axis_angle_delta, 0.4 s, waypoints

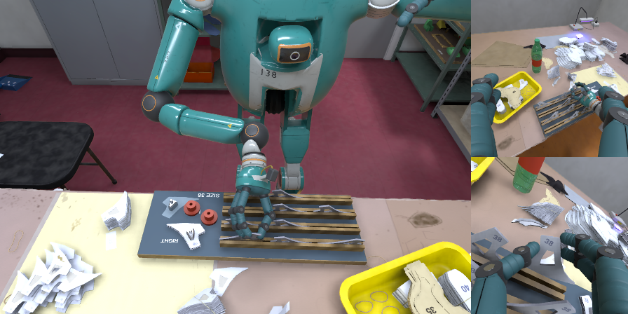R 558 -81 109, 93 0 -37, 22 -81 55, 26, tips 0 -22 145, 12 22 147, -12 22 147. L 405 221 497, 76 -41 -50, -44 -90 7, 126, tips 0 75 145, 12 -74 147, -12 -74 147. Base. Camera 881 -97 716, -67 -4 -74, -5 100 -1

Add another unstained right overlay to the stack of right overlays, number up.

right position: 1.1 -0.6 4.2; rotation: 0.04 1.00 -0.07 10.9; gripper: 2.4; thumb: 0.0 0.1 0.0; index: 0.0 0.0 0.0; middle: 0.0 -0.2 0.0
left position: 0.0 0.0 0.0; rotation: -0.32 0.94 -0.13 0.1
